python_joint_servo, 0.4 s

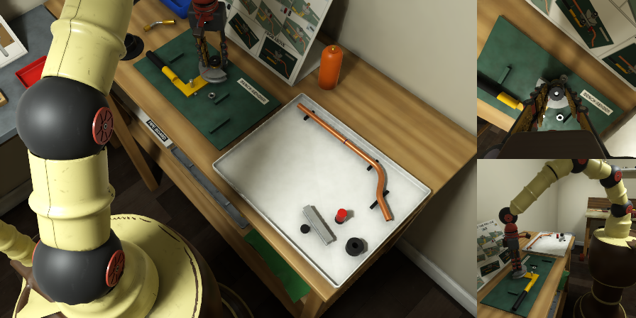R joints -25 36 26 68 0 49 -3, 660 294 70, -1 -1 -100, 47 -88 0, 41. Torso joints 266. Camera 68 -328 943, 36 35 -86, 61 -79 -7
arm.servo_j([-0.436, 0.637, 0.460, 1.189, -0.002, 0.857, -0.048])
arm.gripper.move(0.041)
torso.move(0.266)

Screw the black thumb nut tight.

arm.servo_j([-0.434, 0.636, 0.461, 1.190, 0.005, 0.855, -0.972])
